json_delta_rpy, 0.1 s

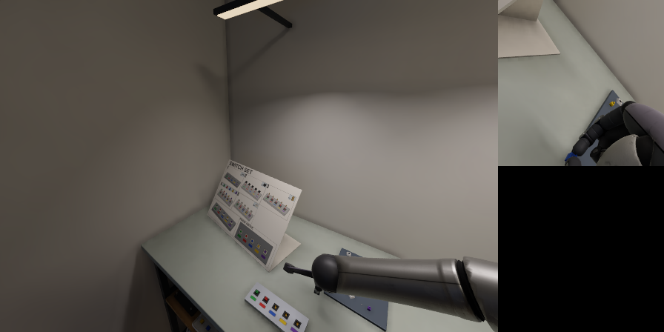R 521 -169 46, 3 5 -100, 87 -49 0, 0, tips 14 28 91, 16 44 92, 5 37 61, -8 34 54. Base. Camera 143 5 563, 93 7 -36, 7 -100 0

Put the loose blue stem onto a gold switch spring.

{"arm": {"position": {"x": -7.8, "y": 20.6, "z": -0.5}, "rotation": {"roll": 0.2, "pitch": -0.1, "yaw": -1.2}}}
